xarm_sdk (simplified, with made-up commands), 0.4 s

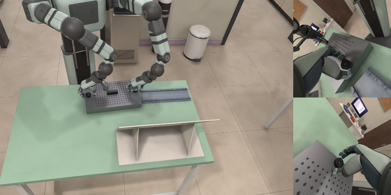R 384 -99 58, 1 -1 -100, -36 -93 0, 44, tips 12 11 105, 20 68 105, 6 68 105, -8 34 55. L 451 152 55, -1 -1 -100, 46 89 -2, 44, tips 13 -11 104, 20 -68 105, 5 -68 105, -8 -34 55. Base. Camera 1203 -308 1048, -52 38 -77, 48 87 11
right.set_servo_cartesian([384.3, -98.5, 57.5, 179.8, -0.5, -21.3])
right.set_gripper_position(465)
right.move_thumb(12.1, 11.0, 104.5)
right.move_index(19.8, 67.6, 105.4)
right.move_middle(5.6, 67.8, 105.2)
right.move_ring(-8.2, 33.7, 55.3)
left.set_servo_cartesian([451.4, 151.7, 55.5, -179.1, -0.4, 152.5])
left.set_gripper_position(469)
left.move_thumb(13.1, -10.7, 104.1)
left.move_index(20.1, -67.7, 105.0)
left.move_middle(5.3, -67.9, 105.1)
left.move_ring(-8.2, -34.1, 55.1)
base.move(0.0, 0.0, 0.0)

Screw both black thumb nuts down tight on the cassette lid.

right.set_servo_cartesian([383.5, -98.8, 61.6, 179.8, -0.5, -21.3])
right.set_gripper_position(469)
right.move_thumb(12.1, 11.1, 104.5)
right.move_index(19.9, 67.9, 105.6)
right.move_middle(5.5, 68.4, 104.8)
right.move_ring(-8.2, 33.7, 55.4)
left.set_servo_cartesian([451.3, 150.7, 61.2, -179.2, -0.4, 152.5])
left.move_thumb(13.6, -11.6, 104.1)
left.move_index(20.1, -67.8, 105.0)
left.move_middle(5.3, -68.3, 105.1)
left.move_ring(-8.2, -34.0, 54.6)
base.move(0.1, 0.0, 0.0)
